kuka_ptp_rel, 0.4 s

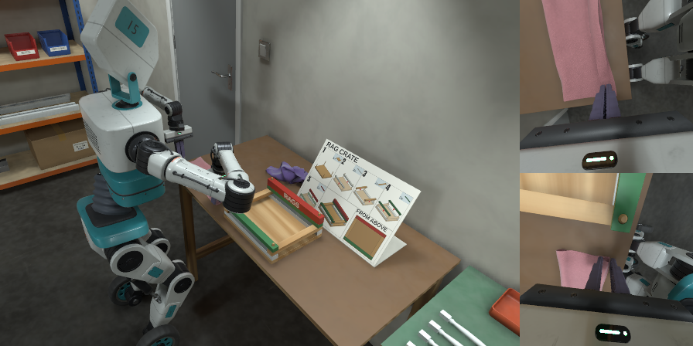R joints 75 64 -87 135 -97 78 -20, 306 -188 22, -3 18 -98, -100 -2 2, 17. L joints 77 54 -90 133 81 -78 -9, 312 142 22, -2 -18 -98, -100 -2 2, 2. Torso joints 305. Base. Camera -269 -1211 941, 51 66 -56, 81 -59 4

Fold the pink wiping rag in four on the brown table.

R: GRIP(21.8)
L: PTP_REL {A1 0.00, A2 0.07, A3 -0.03, A4 0.02, A5 -0.01, A6 0.03, A7 -0.05}
L: GRIP(22.3)
